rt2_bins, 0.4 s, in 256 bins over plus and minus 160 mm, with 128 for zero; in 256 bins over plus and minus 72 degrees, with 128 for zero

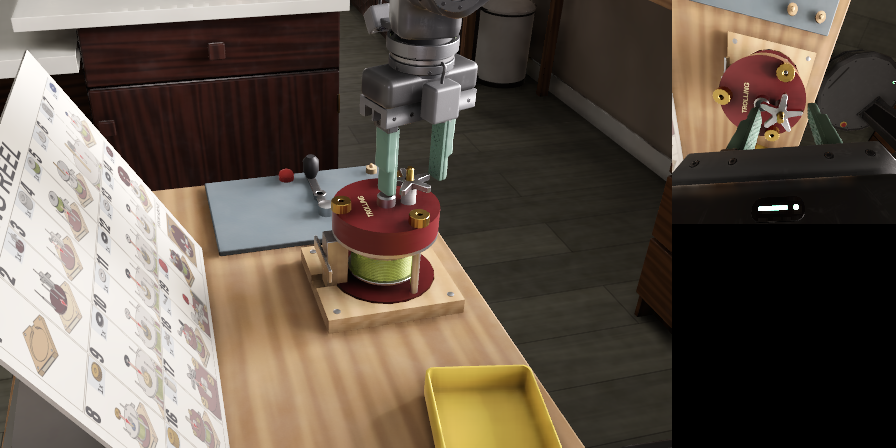R 544 108 140, 0 0 -100, -72 -69 0, 56. Camera 480 811 515, 17 -83 -53, -98 -21 1

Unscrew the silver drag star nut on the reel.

0 128 128 128 128 128 128 169
